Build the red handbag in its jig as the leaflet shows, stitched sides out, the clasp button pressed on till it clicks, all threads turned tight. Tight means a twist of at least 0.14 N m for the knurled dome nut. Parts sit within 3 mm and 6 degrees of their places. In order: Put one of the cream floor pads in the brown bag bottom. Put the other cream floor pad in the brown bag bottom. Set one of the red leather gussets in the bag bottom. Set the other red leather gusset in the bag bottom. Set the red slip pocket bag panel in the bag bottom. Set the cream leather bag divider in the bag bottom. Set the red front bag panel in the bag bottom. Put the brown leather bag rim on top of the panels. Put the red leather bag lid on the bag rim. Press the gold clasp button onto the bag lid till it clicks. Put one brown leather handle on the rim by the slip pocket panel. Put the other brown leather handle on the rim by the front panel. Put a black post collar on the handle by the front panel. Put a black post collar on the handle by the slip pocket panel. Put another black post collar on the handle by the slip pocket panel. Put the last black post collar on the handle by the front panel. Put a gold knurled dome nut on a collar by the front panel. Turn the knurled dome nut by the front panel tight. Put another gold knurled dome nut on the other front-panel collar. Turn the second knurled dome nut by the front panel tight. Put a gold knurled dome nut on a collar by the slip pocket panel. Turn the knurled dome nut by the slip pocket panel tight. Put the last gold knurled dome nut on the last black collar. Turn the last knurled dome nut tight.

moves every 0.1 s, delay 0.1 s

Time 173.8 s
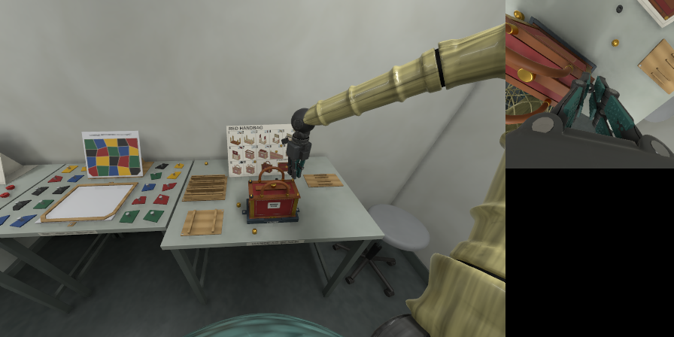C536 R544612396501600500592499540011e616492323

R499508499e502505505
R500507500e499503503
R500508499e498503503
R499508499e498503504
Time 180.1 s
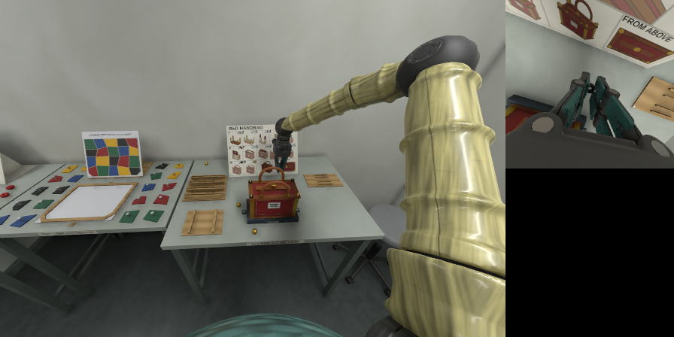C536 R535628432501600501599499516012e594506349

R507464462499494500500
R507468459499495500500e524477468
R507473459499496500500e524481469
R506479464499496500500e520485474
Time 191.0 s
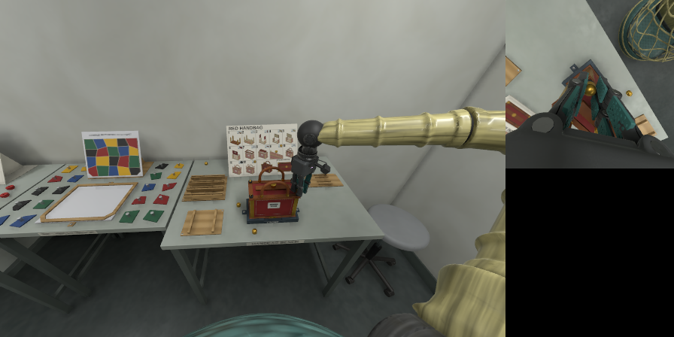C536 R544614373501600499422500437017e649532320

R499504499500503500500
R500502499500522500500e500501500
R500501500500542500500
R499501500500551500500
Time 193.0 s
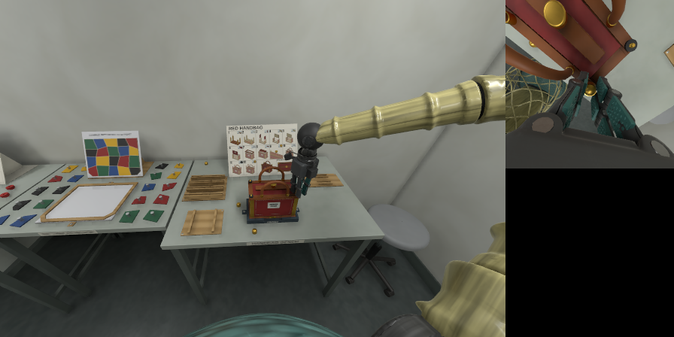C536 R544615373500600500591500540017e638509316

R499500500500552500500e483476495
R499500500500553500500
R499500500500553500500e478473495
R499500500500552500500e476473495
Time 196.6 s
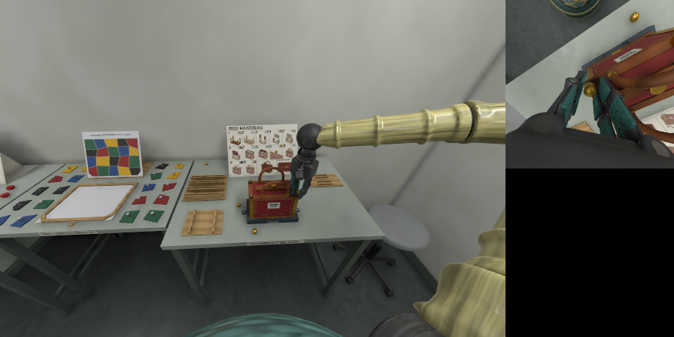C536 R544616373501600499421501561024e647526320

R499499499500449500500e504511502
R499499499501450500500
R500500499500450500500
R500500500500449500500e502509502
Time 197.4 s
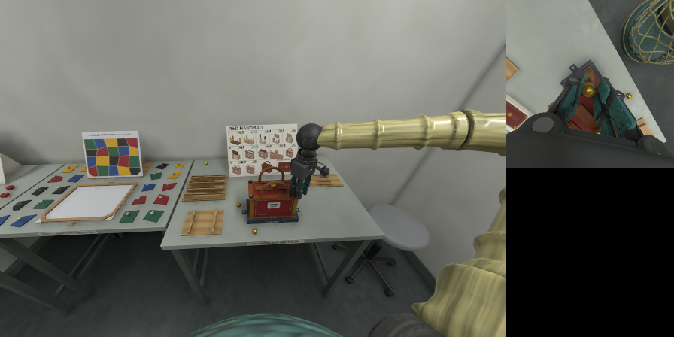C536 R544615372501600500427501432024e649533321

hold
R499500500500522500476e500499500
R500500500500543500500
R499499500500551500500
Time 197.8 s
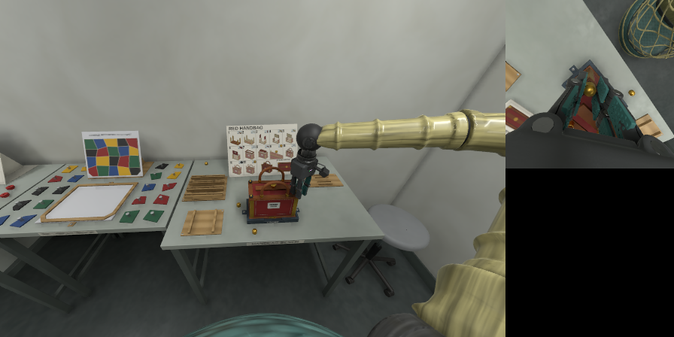C536 R544616373501600500410501457018e649532321

R499499499500552500500e497492499
R499499499500553500500
R499499499500553500500e497491498
R499499499500553500500
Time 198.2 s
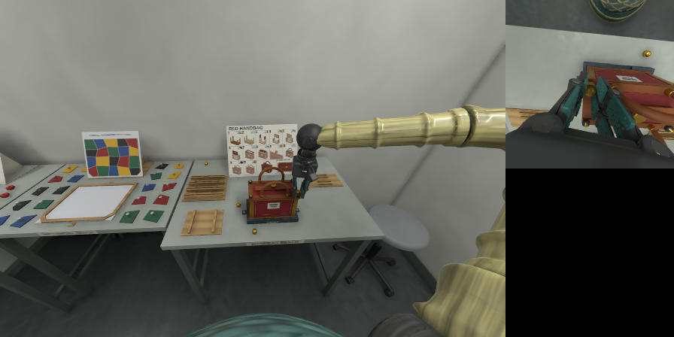C536 R544616373501600500406501534017e648528320

R499499499500553500500e496490498
R499499499500553500500
R499499499500553500500
R499499499500552500500e495488497
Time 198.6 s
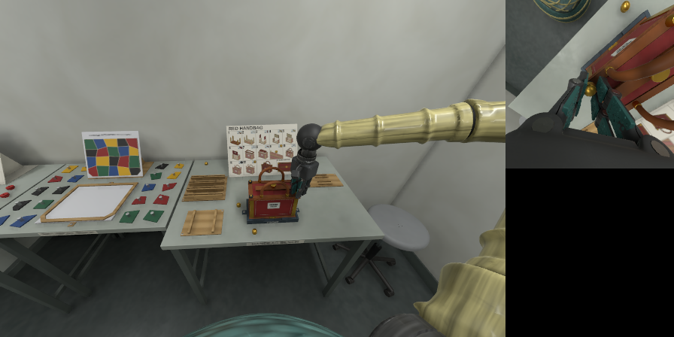C536 R544616373500600500459500591017e645523319

R499499499500552500500
R499499499500553500500e494486497
R499499499500553500500
R499499499500553500500e492484497
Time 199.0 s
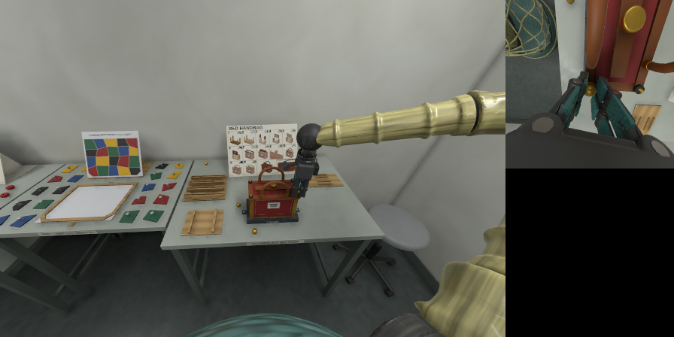C536 R544616373500600500527500596017e644519318

R499499499500553500500
R499499499500552501500e490482496
R499499499500552500500e489481496
R499499499500553500500
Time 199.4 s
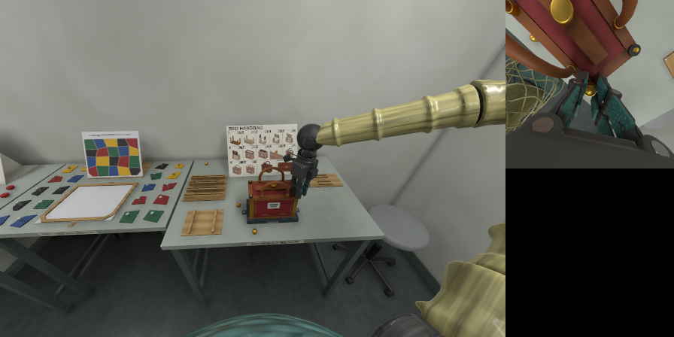C536 R544616373500600500592500539017e638509316

R499499499500553500500e484477495
R498499499500553500500
R499499499500554501500e480474494
R498499499500554500500e478473495
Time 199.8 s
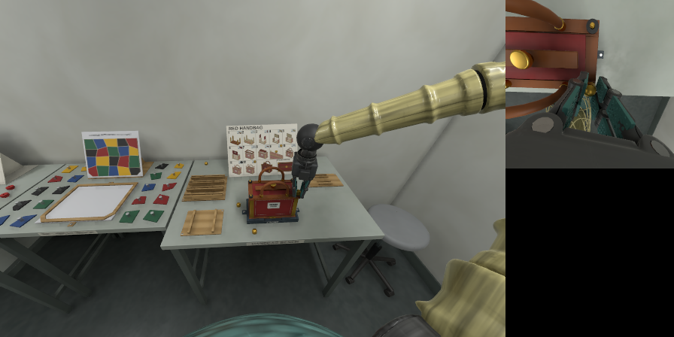C536 R544616373500600501592500461017e630498314

R498499499500555500500
R498499499500555501500e470469493
R498499499500555500500e468470493
R499499499500555500500
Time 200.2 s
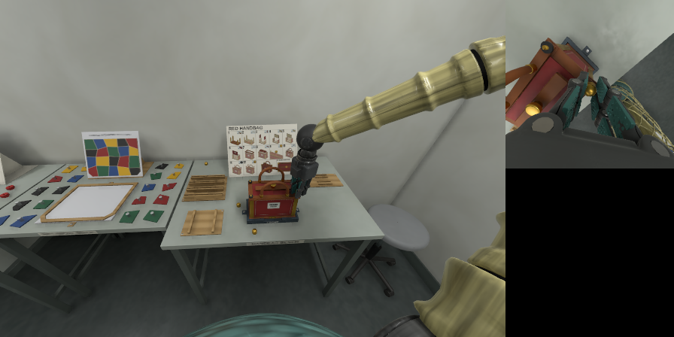C536 R544616373501600501543500410017e621488312

R498499499500555500500e458469493
R498499499500553500500
R499499499500535500500e471482496
hold
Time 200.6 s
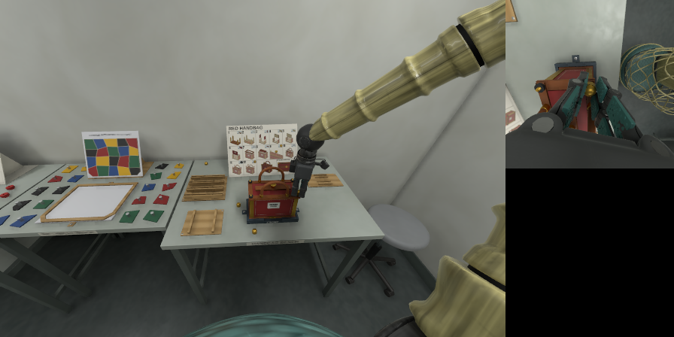C536 R544616373501600500466500406017e604475310

R499499499
R499499499500500500500
hold
R498499499500497500510
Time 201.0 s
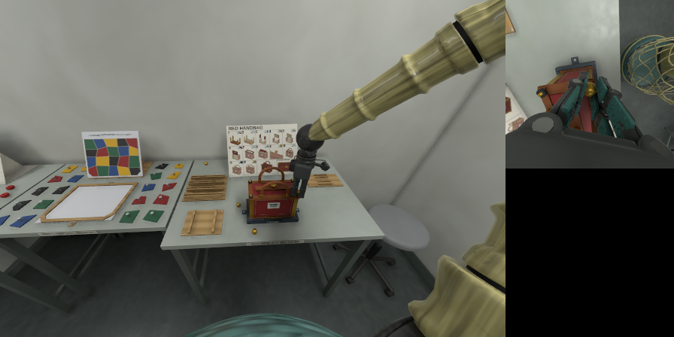C536 R544616373501600500461501408017e601474309

R499499499500479500507e518511503
R499499499500459500500e535522505
R500500500500449500500e541529507
R500501500500447500500e540531507
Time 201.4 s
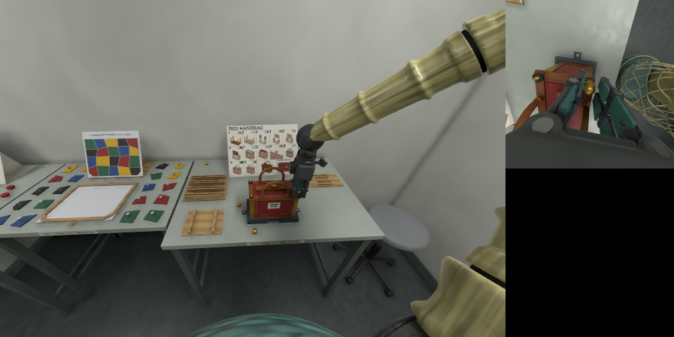C536 R544616373501600501501501400024e609478310

R499500500500446500500e536532507
R499500500500447499500e533531507
R500500500500447499500
R500500500500447500500e526529506
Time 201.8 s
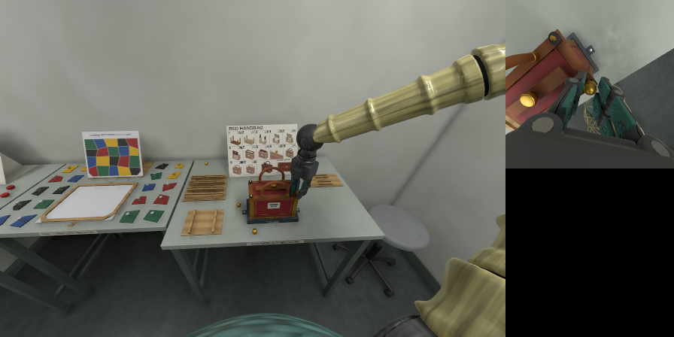C536 R544616373501600501573500432024e625492313

R499500500500447500500e525530506
R500500499500447500500
R500500499500447499500e517525505
R499500500500447499500
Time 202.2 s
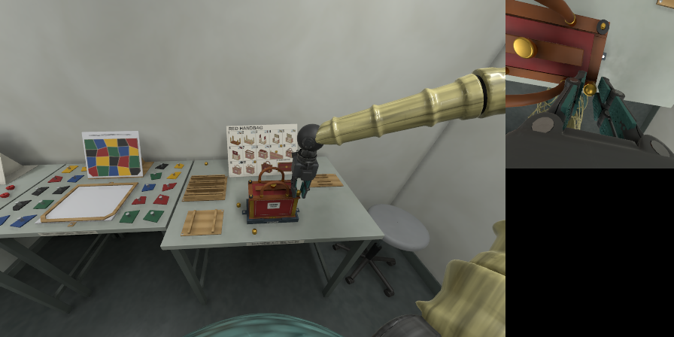C536 R544616373500600500600500506024e635504315

R499500500500448500500e513522505
R499500500500448500500e513522504
R500500499500447500500
R500500499500447500500e508518504
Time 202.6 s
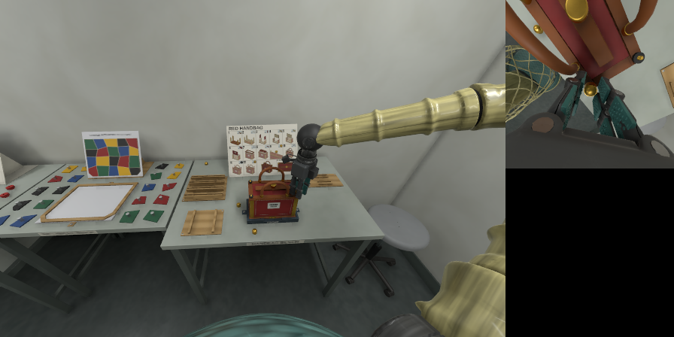C536 R544616373500600500566500575024e641513317

R499499500500447500500e509518504
R499500500500447499500
R500500500500447500500e506514503
R499500499500447500500
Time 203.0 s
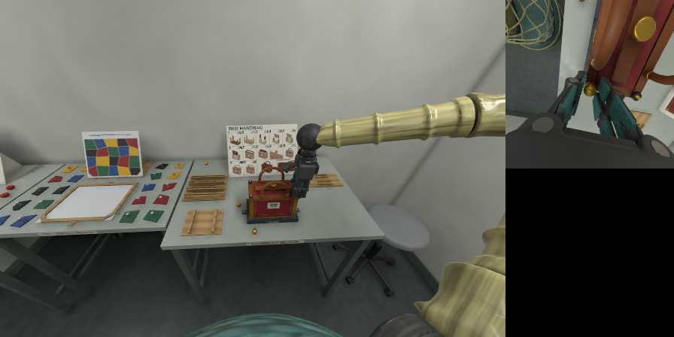C536 R544616373500600499481501598024e645522319

R500500499500447500500e506514503
R500500499500447500500
R500501500500448500500e505513502
R499500500500449500500
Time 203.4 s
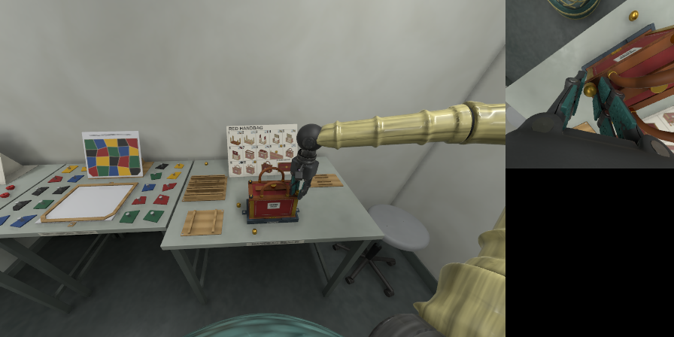C536 R544616372501600499422501563024e647526320

R499500500500449500500
R499499500500449500500e504510502
R500499499500450500500
R500500499500450500500
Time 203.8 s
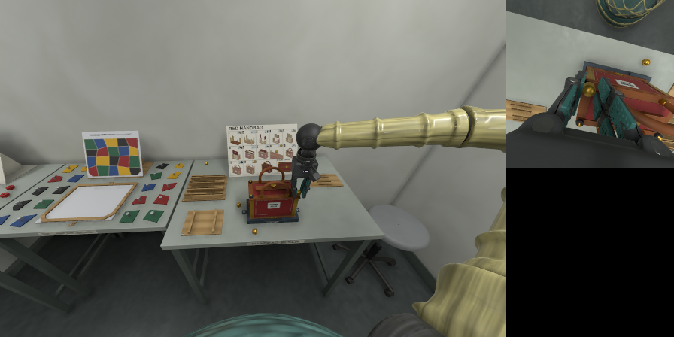C536 R544616373501600499400501491024e648530321

R499500500500463500500
R499500500500483500500
hold
hold
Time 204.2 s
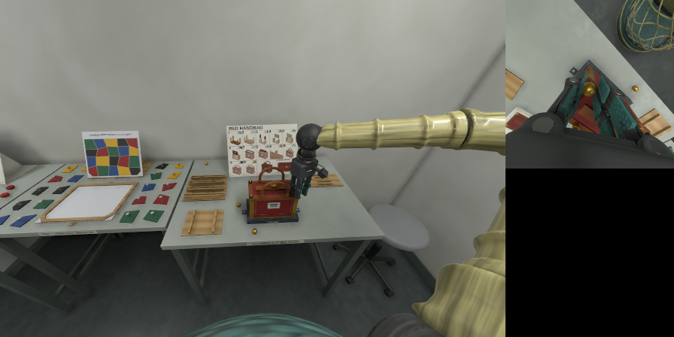C536 R544616373501600500413501450024e649532321

hold
R499500500500504500476e502503500
R499500499500522500500
R500500499500541500500
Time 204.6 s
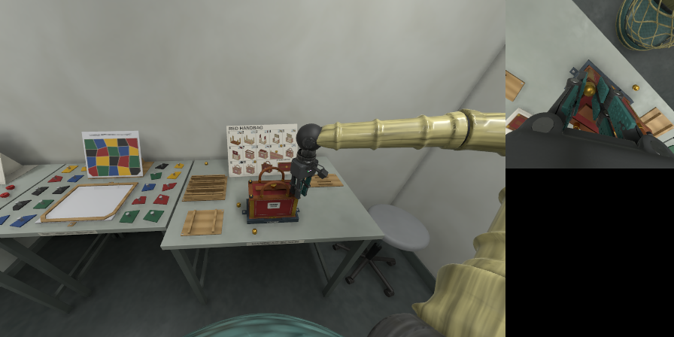C536 R544616373501600500410501456018e649533321

R499499499500550500500e498492498
R499499499500552500500
R499499499500553500500e496491499
R499499499500553500500
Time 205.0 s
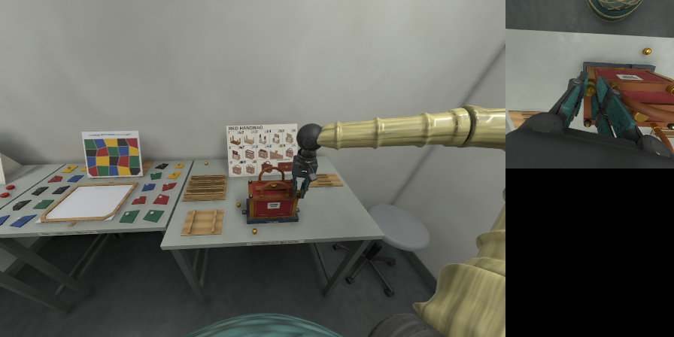C536 R544616373500600500404501528017e648530320

R499499499500552500500
R499499499500552500500e495489498
R499499499500552500500
R499499499499552500500e494488499
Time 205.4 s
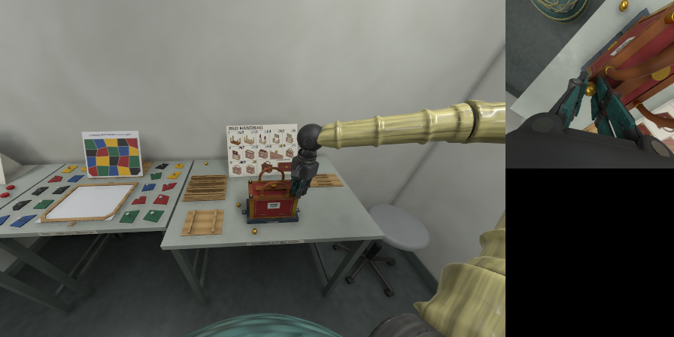C536 R544616373500600500461500592017e646524319

R499499499499552500500
R499499499500552500500e492486498
R499499499500552500500
R499499499500552500500e492485497
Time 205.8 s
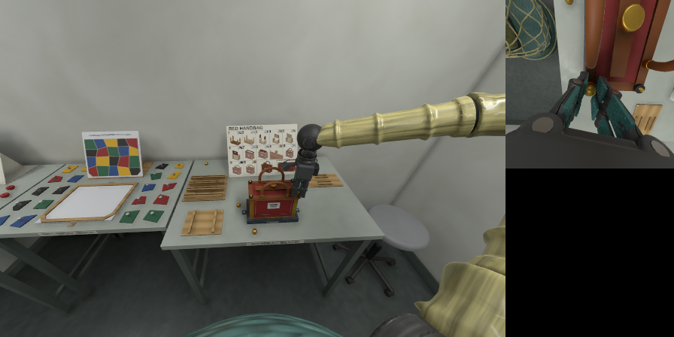C536 R544616373500600500528500596017e644519318

R499499499500552500500
R499499499500552500500e490482497
R498499499499552500500
R498499499499553500500e487480497
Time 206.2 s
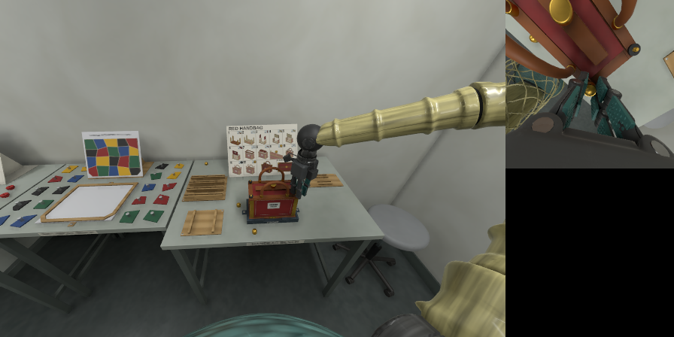C536 R544616373500600500592500539017e639510317

R499499499500554500500
R499499499500554500500e483476495
R499499499500554500500
R498499499500554500500e478473495
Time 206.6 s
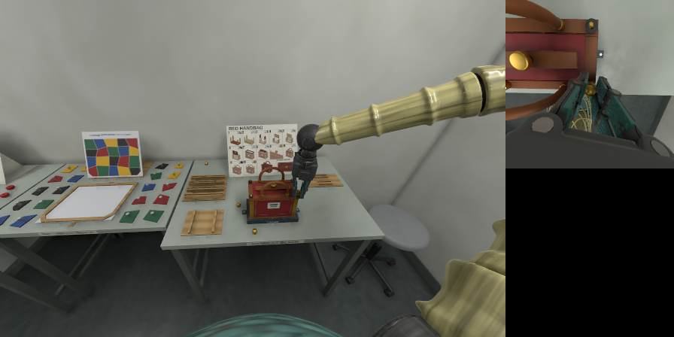C536 R544616373501600500595500469017e634502315

R498499499500555500500
R499499499500555500500e472470494
R499499499500554500500
R499499499500554500500e465470493
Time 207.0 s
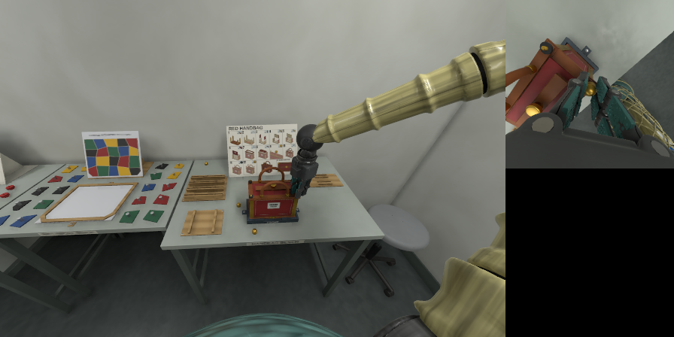C536 R544616373501600500541500409017e623490313

R498499499500554500500e462471493
R498499499500554500500e458470493
R498499499500548500500e460474494
R499499499500527500500
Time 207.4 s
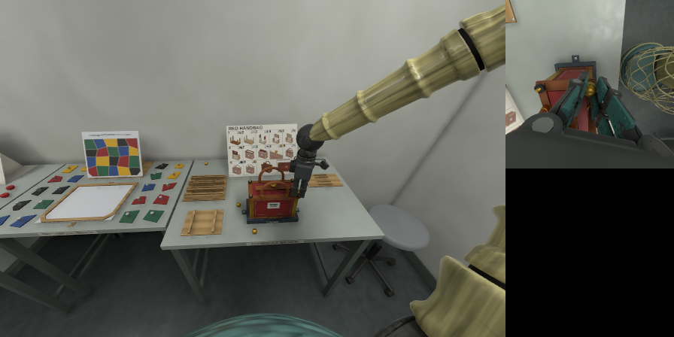C536 R544616373501600500456500410017e603475310

R499499499500508500500
R499499499500501500500
hold
R498499499500493500510
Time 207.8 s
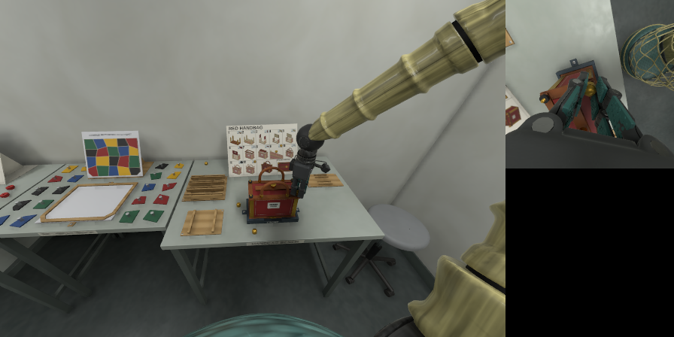C536 R544616373501600500449500414017e600473309

R498499499500473499508e522513504
R499499499500455499500
R501500500500448500500e541529506
R500501500500447500500e542532507
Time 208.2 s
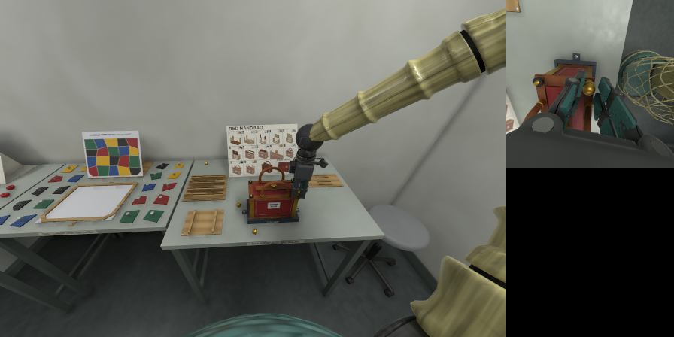C536 R544616372501600500503500400025e613482311

R499500500500448500500
R499500500500448500500e532530507
R499500500500448500500e531532506
R500501500500448500500e526530506
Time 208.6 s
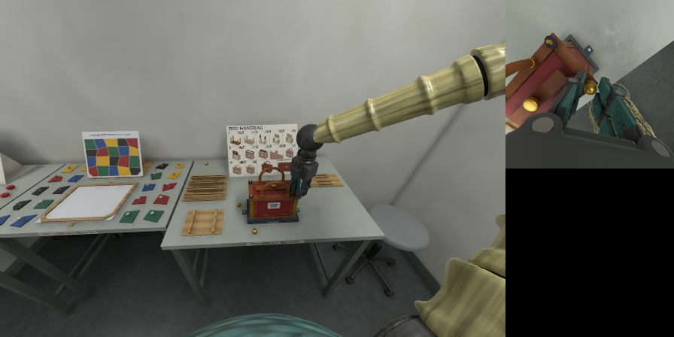C536 R544616373500600501573500432025e628495314

R500501500500448500500e522527506
R499499500500448499500e520525505
R499499499500448499500
R500500499500448500500e515523504
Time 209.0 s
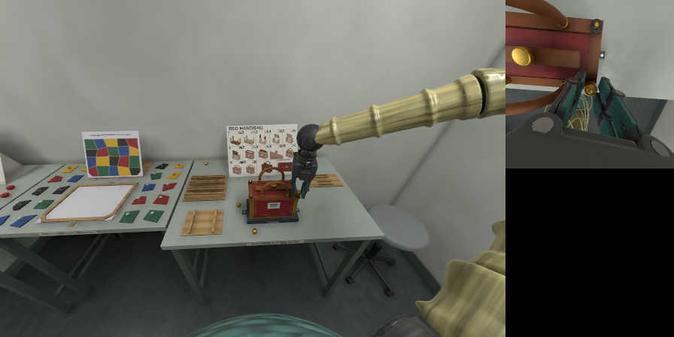C536 R544616373500600500600500504025e636506316

R500500500500447500500e515523504
R500501500500447500500e513522505
R499500500500448500500
R499500499500448499500e509517504
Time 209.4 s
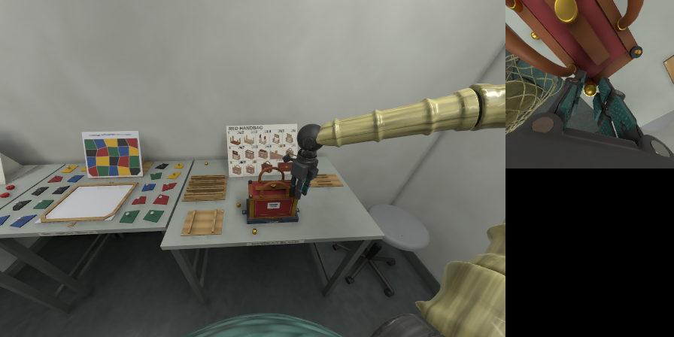C536 R544616373500600500574500568025e641514317

R499500499500448499500
R500500499500448500500e507516503
R500499500500448500500
R500500500500447500500e507515503
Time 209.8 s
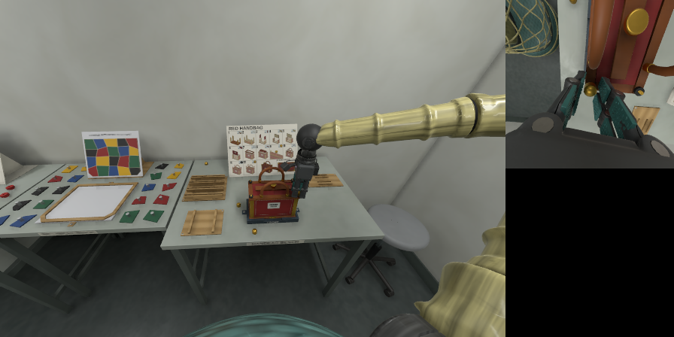C536 R544616373500600499504501600025e645520319

R499500500500447500500
R499500499500448500500e505513502
R499500499500448500500
R500500500500448500500e505512502
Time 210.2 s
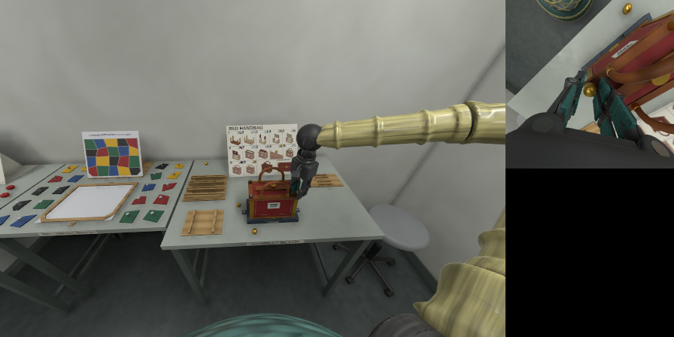C536 R544616372501600499425501566025e647527320

R500500500500448500500
R500500500500447500500
R499500499500447500500e503510502
R499499499500454500500
